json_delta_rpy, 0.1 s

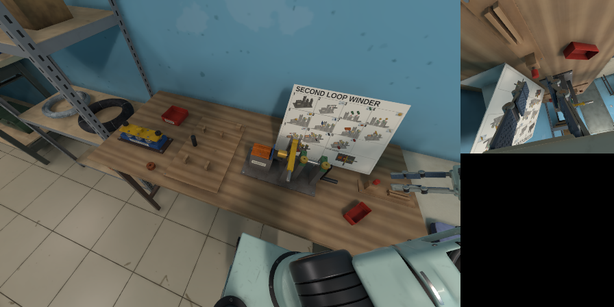R 463 -313 98, 12 75 -65, -99 17 1, 40. Base. Camera -11 160 641, 56 21 -80, 34 -94 0

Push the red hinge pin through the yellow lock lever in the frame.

{"arm": {"position": {"x": 1.9, "y": 5.6, "z": -5.2}, "rotation": {"roll": 0.1, "pitch": -0.1, "yaw": -0.2}}}
